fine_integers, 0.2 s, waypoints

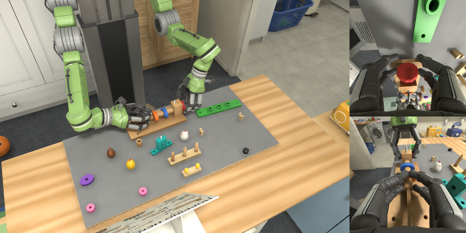R 451 -28 72, 2 93 -36, 100 -2 0, 0, tips 18 -4 146, 18 9 146, -18 18 146, -18 -16 146. L 451 143 52, 5 -32 -95, 100 -3 7, 36, tips 18 26 147, 18 -26 146, -18 -30 147, -18 30 147. Base. Camera 1131 -249 869, -59 30 -75, 43 90 2
45060,-2820,7187,-14893,-14610,-10222,0,1833,-434,14609,1842,871,14633,-1842,1782,14632,-1842,-1571,14618,45064,14328,5166,20602,19769,-2703,3619,1842,2611,14663,1842,-2608,14637,-1842,-3040,14695,-1842,3039,14697,0,0,0

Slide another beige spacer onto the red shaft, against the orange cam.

45058,-2523,7126,-14888,-14579,-10249,0,1832,-188,14500,1842,550,14516,-1842,1402,14517,-1842,-1189,14499,45072,14341,5211,20577,19758,-2840,3630,1842,2628,14667,1842,-2642,14683,-1842,960,12997,-1842,-961,13008,-25,40,2
